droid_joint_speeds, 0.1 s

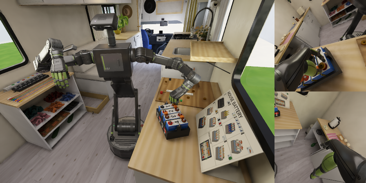R joints 86 62 -46 129 -92 95 -139, 380 -210 382, 0 -1 -100, 92 39 0, 96, tips 15 -12 123, 21 106 124, 4 106 125, -13 107 122, -28 104 102. L joints -34 66 39 99 108 -90 -82, 287 462 134, 1 0 -100, -24 97 0, 5, tips 0 -32 124, 30 -60 126, 7 -44 69, -10 -42 62, -21 -40 56. Torso joints 457. Base. Camera 1005 282 726, -82 -10 -56, -7 100 -7

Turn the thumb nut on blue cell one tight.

[0.00, 0.00, 0.00, 0.00, 0.00, 0.00, 0.00, 0.00, 0.000, 0.000, 0.000, 0.000, 0.000, 0.000, 0.000, 0.000, 0.000, 0.000, 0.000, 0.000, 0.000, 0.000, 0.000, 0.00, 0.00, 0.00, 0.00, 0.00, 0.00, 0.00, 0.85, 0.072, 0.020, 0.001, -0.055, -0.010, 0.000, 0.000, 0.000, 0.000, 0.000, 0.000, 0.000, 0.000, 0.000, 0.000, 0.000, 0.000, 0.000, 0.00]
